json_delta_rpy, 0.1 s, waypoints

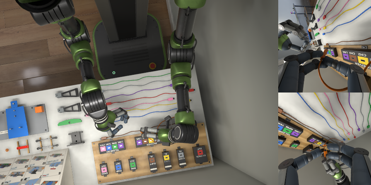R 489 -90 139, 22 55 -81, -81 57 17, 13, tips 0 -16 129, 12 14 130, -12 15 130. L 548 -17 122, -18 -85 -49, 35 41 -84, 0, tips 0 4 127, 12 -12 132, -12 2 126. Base. Camera 461 -22 1401, -7 2 -100, 17 98 0

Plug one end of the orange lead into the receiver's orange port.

{"right": {"position": {"x": 7.5, "y": 13.9, "z": 5.0}, "rotation": {"roll": 6.4, "pitch": 9.2, "yaw": -1.5}, "grip": 0.11, "thumb": {"thumb_x": 0.0, "thumb_y": -0.6, "thumb_z": 0.3}, "index": {"index_x": 0.0, "index_y": 0.5, "index_z": 0.2}, "middle": {"middle_x": 0.0, "middle_y": 0.6, "middle_z": 0.2}}, "left": {"position": {"x": 15.1, "y": 27.8, "z": 0.0}, "rotation": {"roll": 5.2, "pitch": -8.0, "yaw": -7.6}, "thumb": {"thumb_x": 0.0, "thumb_y": -18.1, "thumb_z": -12.2}, "index": {"index_x": 0.0, "index_y": 28.9, "index_z": -24.5}, "middle": {"middle_x": 0.0, "middle_y": 10.7, "middle_z": -8.2}}, "base": {"forward": 0.0, "left": 0.5, "turn_left": 0.0}}
